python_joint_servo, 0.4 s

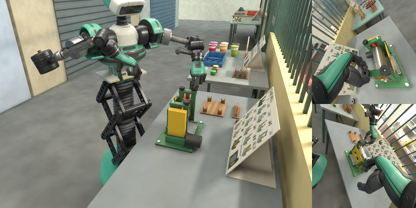R joints 66 71 -43 113 108 -80 -29, 414 -223 333, -1 0 -100, 35 94 -1, 42, tips 15 18 124, 24 76 126, 6 76 125, -10 41 66, -21 39 59. L joints 70 51 -64 107 72 -65 12, 510 114 236, -1 -1 -100, -76 65 0, 24, tips 15 -25 125, 24 -62 125, 6 -65 125, -10 -43 56, -22 -42 51. Torso joints 316. Base. Camera 1272 -757 706, -70 56 -44, 63 78 -1
right.servo_j([1.147, 1.239, -0.755, 1.970, 1.893, -1.403, -0.505])
right.gripper.move(0.042)
right.move_thumb(0.015, 0.018, 0.124)
right.move_index(0.024, 0.076, 0.126)
right.move_middle(0.006, 0.076, 0.125)
right.move_ring(-0.010, 0.041, 0.066)
right.move_little(-0.021, 0.039, 0.059)
left.servo_j([1.223, 0.886, -1.110, 1.867, 1.252, -1.134, 0.210])
left.gripper.move(0.024)
left.move_thumb(0.015, -0.025, 0.125)
left.move_index(0.024, -0.062, 0.125)
left.move_middle(0.006, -0.065, 0.125)
left.move_ring(-0.010, -0.043, 0.056)
left.move_little(-0.022, -0.042, 0.051)
torso.move(0.316)
base.move(0.000, 0.000, 0.000)

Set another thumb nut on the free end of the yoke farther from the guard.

right.servo_j([1.147, 1.237, -0.756, 1.965, 1.893, -1.404, -0.507])
right.gripper.move(0.043)
left.servo_j([1.231, 0.848, -1.119, 1.826, 1.238, -1.134, 0.204])
left.gripper.move(0.035)
left.move_thumb(0.015, -0.020, 0.124)
left.move_index(0.024, -0.073, 0.126)
left.move_middle(0.006, -0.074, 0.125)
left.move_ring(-0.010, -0.042, 0.058)
left.move_little(-0.021, -0.042, 0.051)
